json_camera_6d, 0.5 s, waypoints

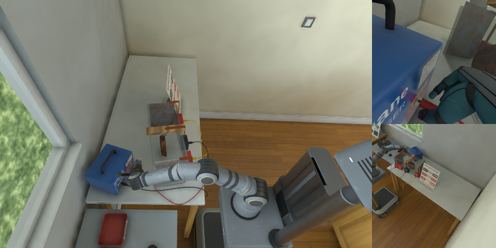R -284 238 1137, -49 40 78, 31 -75 58, 12, tips 13 21 105, 13 57 105, 5 37 62. Base. Camera 1906, 7 -65 -76
{"arm": {"position": [-0.284, 0.238, 1.137], "rotation": [-0.817, -0.521, -0.247, 0.305, -0.754, 0.582], "gripper": 0.012, "thumb": [0.013, 0.021, 0.105], "index": [0.013, 0.057, 0.105], "middle": [0.005, 0.037, 0.062]}, "base": [0.000, 0.000, 0.000]}

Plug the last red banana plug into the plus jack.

{"arm": {"position": [-0.265, 0.247, 1.139], "rotation": [-0.817, -0.522, -0.247, 0.305, -0.754, 0.582], "gripper": 0.012, "thumb": [0.013, 0.021, 0.104], "index": [0.012, 0.057, 0.105], "middle": [0.005, 0.037, 0.062]}, "base": [0.000, 0.000, 0.000]}
